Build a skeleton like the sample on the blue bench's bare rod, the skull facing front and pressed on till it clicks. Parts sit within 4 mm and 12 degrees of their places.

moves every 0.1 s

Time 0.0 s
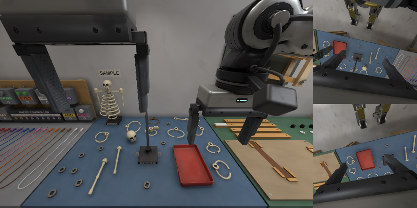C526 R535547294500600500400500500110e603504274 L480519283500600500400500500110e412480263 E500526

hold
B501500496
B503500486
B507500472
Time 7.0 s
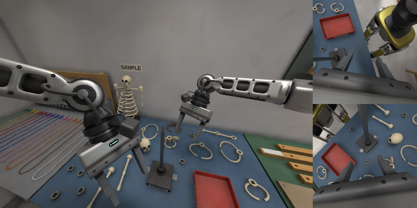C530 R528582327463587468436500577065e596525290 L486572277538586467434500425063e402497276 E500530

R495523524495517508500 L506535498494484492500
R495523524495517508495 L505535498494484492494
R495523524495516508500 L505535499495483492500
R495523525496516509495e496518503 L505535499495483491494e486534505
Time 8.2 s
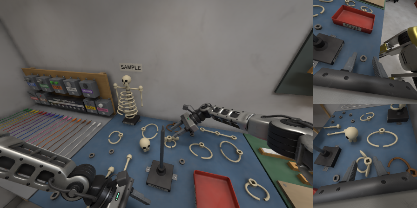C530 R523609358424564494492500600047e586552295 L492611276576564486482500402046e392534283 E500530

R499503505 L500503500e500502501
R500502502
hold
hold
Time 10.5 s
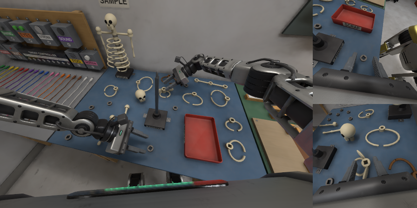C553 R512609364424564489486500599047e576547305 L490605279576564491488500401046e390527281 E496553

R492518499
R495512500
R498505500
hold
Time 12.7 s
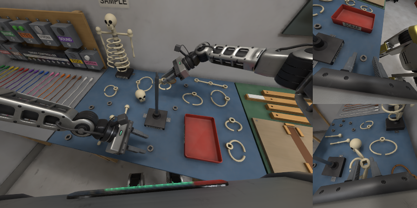C553 R509591358424565496495500600028e591535302 L490604279576564491488500401046e390527281 E496553

R494449478500508500500
R494448478499508500500e519461486
R494449479499508500500
R495449479499508500500
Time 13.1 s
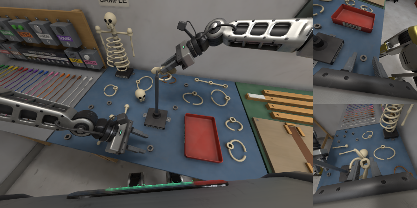C553 R506565348424565507509500600028e600518295 L490603279576564491488500401046e389526281 E496553

R495449478500508500500
R494452475500508501500
R493456471500508500500
R491467462499508500500e506466479
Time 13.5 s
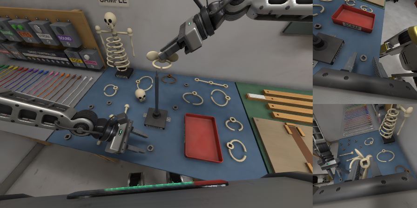C553 R504547339425564515519499598028e604505288 L490603279576564491488500401046e389526281 E496553

R490479456499507500500
R490492458500505500500
R492501466500503500500
R495504478499502500500
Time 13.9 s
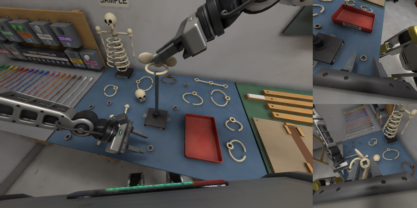C553 R499540320427564523529499596028e605494280 L490604279576564491488500401046e390526281 E496553

R497502489
R499501496
hold
hold
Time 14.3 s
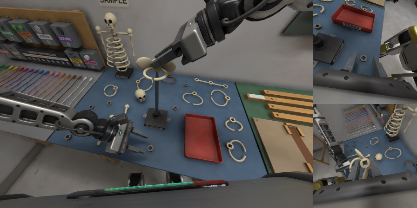C553 R499540317427565523529500596028e605493279 L490604279576564491488500401046e389526281 E496553

R500500500
R500501500
R500508500
R500515500
R500519499
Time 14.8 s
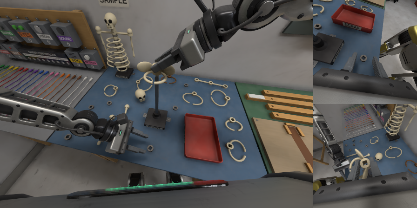C553 R499544317427564523529500596028e605493280 L490604279576564491488500401046e389526281 E496553

R500521499e497498503
R501528500e494500506
R500535501e495508512
R500543501e497521518 L502503500e504500504
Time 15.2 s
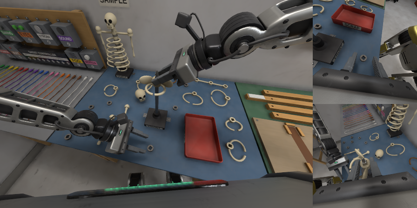C553 R499558317427565523529500596028e603494283 L490604279576564491488500401046e390526281 E496553

R500548500e501536521 L504507500e507502507
R500551500e505545520 L506512499e506512506
R500550501e504549516 L508514498e502523502
R500550501e503550512 L508515498500499500500e499527498
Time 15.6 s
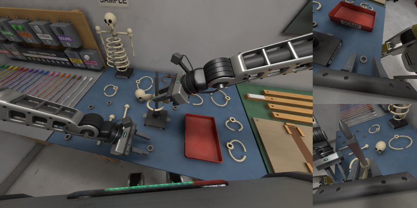C553 R499579317427565522529500596028e603512291 L493609279576564491488500401046e392531283 E496553

R500549500e501548508 L507515499e500525497
R500544500e500541504 L505513500e502518499
R500536500 L504510500
R500525500 L502507500
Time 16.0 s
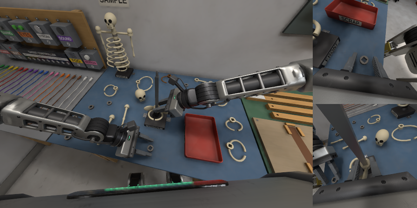C553 R499597317427565522530500596028e603530293 L495614278576564491489500401046e392539282 E496553

R500514500 L501504500
R500506500
hold
R500500500
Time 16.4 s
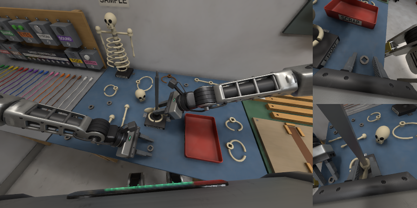C553 R499599317427564523529500596028e603533293 L495615278576564491489500401046e392540282 E496553

R500500500500500500519 L500500500500500500460
L500500500500500500460
L500501500500500500472
hold
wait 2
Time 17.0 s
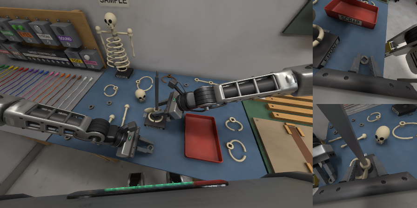C553 R499599317427564523529500596047e603533293 L495615278576564491489500401025e392540282 E496553

R509494498
R518487495e513482489 L500499500
R523481493 L500490500
R523476493 L501478502
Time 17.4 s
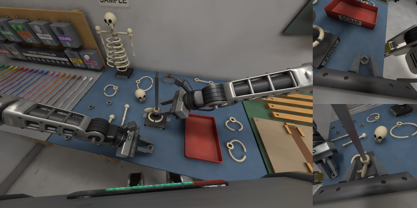C553 R505595315427564523530500596047e608527289 L495613278576564491489500401025e392539282 E496553

R517464495e516466480 L502463507500497500500
R509452498e512471480 L503452513500494500500
R502446499500500500500e513479480 L503447519500492500500
R500444500e510485482 L504447522500491500500
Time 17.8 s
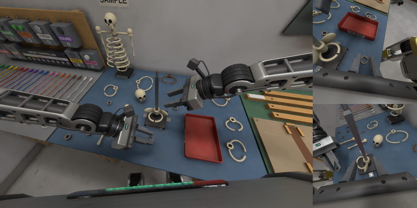C553 R510579314427564523530500595047e614515280 L496597282576564496494500400025e388530279 E496553

R500443500e508485484 L505447523500490500500
R500443499e505484486 L504447523500490500500
R499443499 L504446523500490500500
R500445501500498500500 L504446523500490499500e502470495
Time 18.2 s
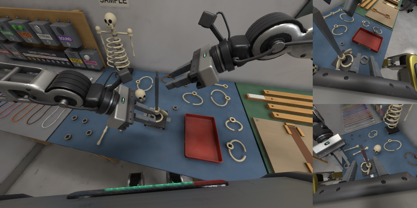C553 R510551314427564523530499595047e616508274 L498571293576565508511500401025e387518277 E496553

R503452504500494500500 L504447524500490499500e503470495
R506462506499490500500 L504448525500490500500e506473497
R508477509499486501500 L505451528500491500500e507476499
R510489511500482501500 L506457531501492500500
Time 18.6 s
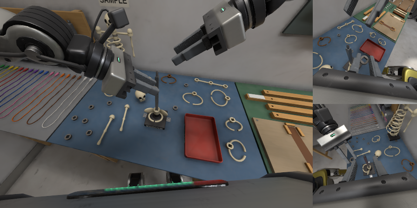C553 R512535316425565513516500599047e616507274 L499549304574565519525500403025e389506276 E496553

R512497512500480501500 L506473532501494500500
R512500512500480500500 L506490530
R512501512500480500500 L504501522500499500500
R513501512500480500500 L502503512500499499500
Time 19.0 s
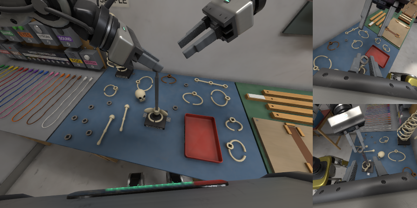C553 R518534321424564490487500599047e613511280 L502542316573565523530500405025e394504279 E496553

R513501512500480500500 L501502504
R513502512501481500500
R512511511501483500500
R511522509500485500500e487506515
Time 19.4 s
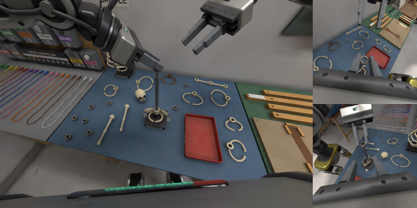C553 R523535326429564472463500593047e607513288 L502543317573564524531500405025e394504280 E496553

R508537506500489499500e492509510
R504548504500494499500
R502555502
R501557501
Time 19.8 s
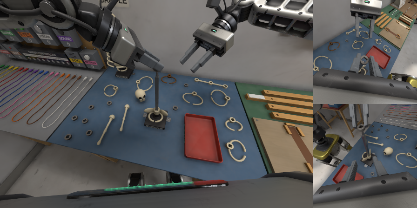C553 R525555328434564462450500587047e605519291 L502543317573564524531500405025e394504280 E496553

R500558500
R500557500e498520503
R500557500e495520505
R501557501e495522503
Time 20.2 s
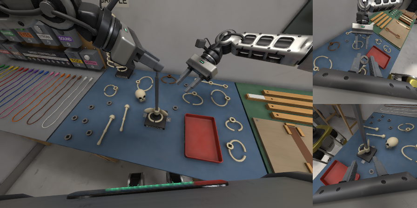C553 R525576328434564462450500587047e604529293 L502543317573564524531500405025e394505280 E496553

R502556503e492524505
R504551505e489522507
R506539507
R507523510
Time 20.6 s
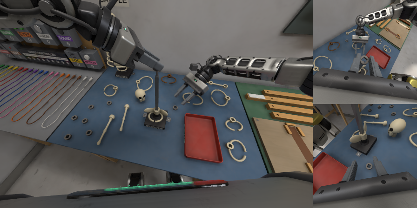C553 R527600330434564462450500587047e600538295 L502543317573564524531500405025e394504280 E496553

R506512508
R504505505
hold
hold
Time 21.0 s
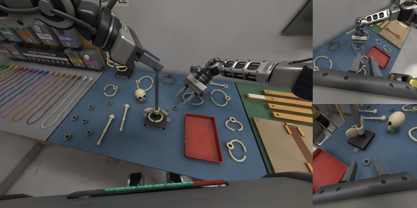C553 R529604333434564462450500587047e598540296 L502543317573564524531500405025e394504280 E496553

hold
L499509500
L499517500
L500521501
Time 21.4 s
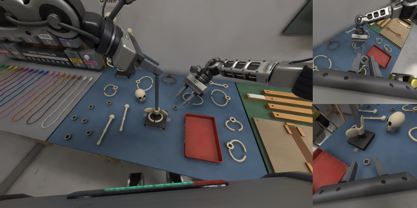C553 R529603333434564462450500587047e598540296 L502547317573564524531500405025e394506280 E496553

L500523501
L500531500e502507505
L500544501
L500549501
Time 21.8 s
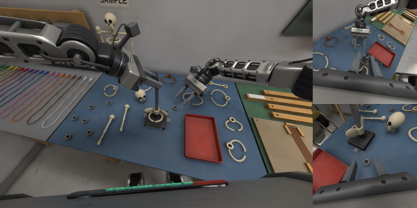C553 R529604333434564462450500587047e598540296 L502562317573564524531500405025e394510283 E496553

L500552501
L500554501
L499553501e504535508
L499548500e504533506
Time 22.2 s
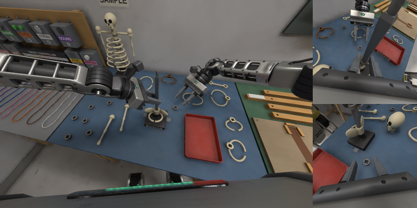C553 R529604333434564462450500587047e598540296 L502585317573564524531500405025e396523287 E496553

L499541500e504530503
L499528500
L500516500500500500520
L500506500
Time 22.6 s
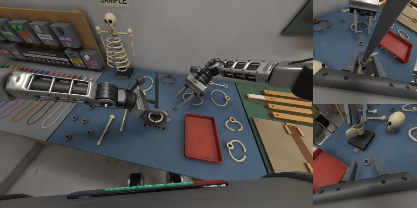C553 R529604333434564462450500587047e598540296 L502596317573564524531500405045e397533288 E496553

L500502500
hold
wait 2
L492494498
L483488495
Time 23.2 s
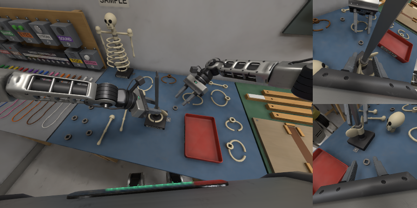C553 R529604333434564462450500587047e598540296 L501595317573564524531500405045e396532287 E496553

L475484492
L469485490e478471478
L460491488e475475470
L453499487e469490459
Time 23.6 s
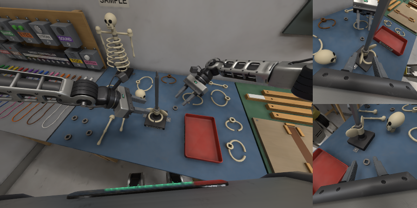C553 R529604333434564462450500587047e598540296 L490589314573564524531500405045e386522277 E496553

L449505487e465513447
L448507487e467522440
L447508485
L448508485
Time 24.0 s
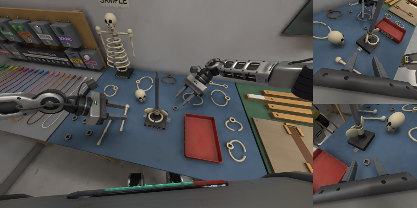C553 R529604333434564462450500587047e598540296 L468591308573564524531500405045e373529252 E496553

L448508486
L447508487
L447508487
L448508487
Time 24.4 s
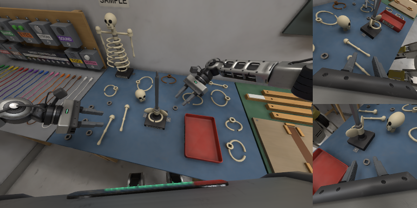C553 R529604333434564462450500587047e598540296 L442595301573564524531500405045e369530231 E496553

L448508487
L447508487e503501472
L447508487e504503478
L448508487e503502483
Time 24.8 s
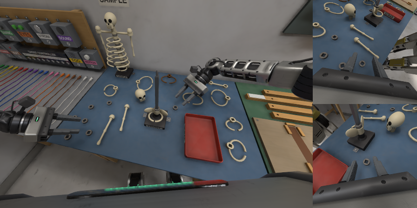C553 R529603333434564462450500587047e598540296 L419598296573564524531500405045e370530219 E496553

L450509488
L454510488
L465510491
L477508494500500501500
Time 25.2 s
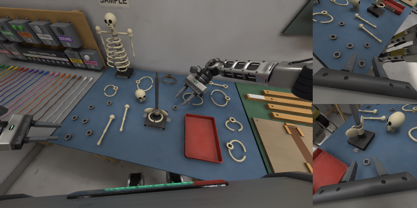C553 R529604333434564462450500587047e598540296 L401602291573564524531500405045e371531216 E496553

L488505497
L495503499
L498502500
hold
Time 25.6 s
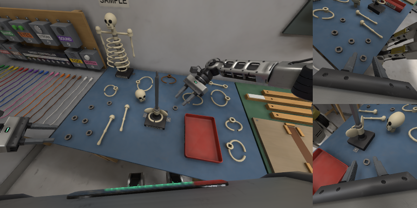C553 R529604333434564462450500587047e598540296 L397604290573564524531500405045e370531217 E496553

hold
hold
L500500500500497500500
L500500499500493500500
L501500498500488500500
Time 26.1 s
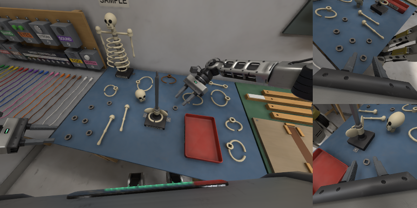C553 R529604333434564462450500587047e598540296 L397604290571564529537500407045e371530215 E496553

L501501498500484500500
L502505500500485500500
L505511502500489500500
L508519505500494500500
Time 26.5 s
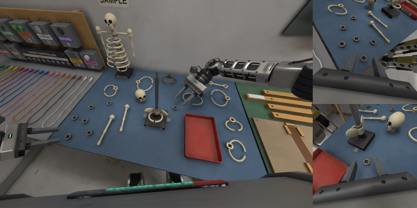C553 R529604333434564462450500587047e598540296 L398606290565564541554500416045e372530209 E496553

L510524506
L508521505
L504514503
L502507501
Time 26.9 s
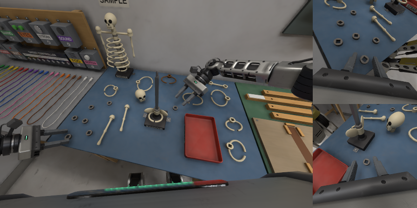C553 R529604333434564462450500587047e598540296 L401614292564564542555500417045e371531215 E496553

hold
hold
L500499500500499500460
L500500500500499500460e499498501
